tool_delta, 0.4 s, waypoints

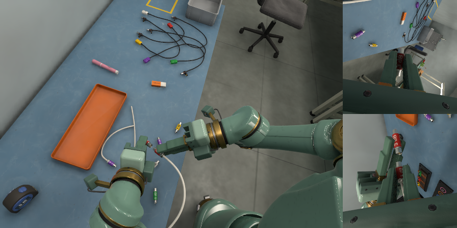R 60 488 176, -86 49 -15, 50 86 -2, 11. L 8 516 202, 18 49 85, -2 -87 50, 12. Camera 706, 14 86 50, 99 -16 0

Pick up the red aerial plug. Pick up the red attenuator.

R507503506500500500489 L500499500500500500489
